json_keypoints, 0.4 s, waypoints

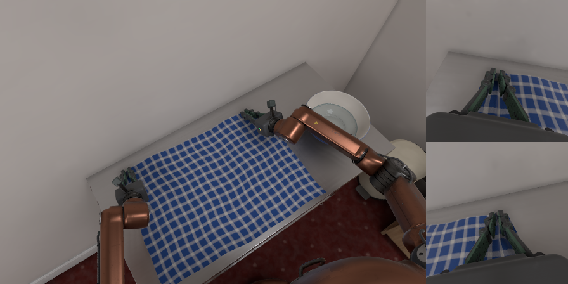R 796 -306 22, 82 5 -57, 7 -100 1, 10. L 819 229 23, 82 -12 -57, -15 -99 0, 12. Camera 269 210 1088, 40 -27 -88, -54 -84 1
{"right": {"points": [697.7, -312.3, 90.2, 795.4, -291.6, 22.0, 797.4, -321.1, 22.4]}, "left": {"points": [720.9, 244.1, 90.5, 816.5, 213.8, 22.7, 821.1, 245.0, 22.6]}}

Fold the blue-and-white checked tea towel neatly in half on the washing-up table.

{"right": {"points": [698.4, -307.8, 86.2, 795.9, -288.7, 17.7, 797.6, -314.1, 17.9]}, "left": {"points": [720.9, 240.1, 86.3, 816.8, 212.6, 18.3, 820.7, 238.4, 18.3]}}
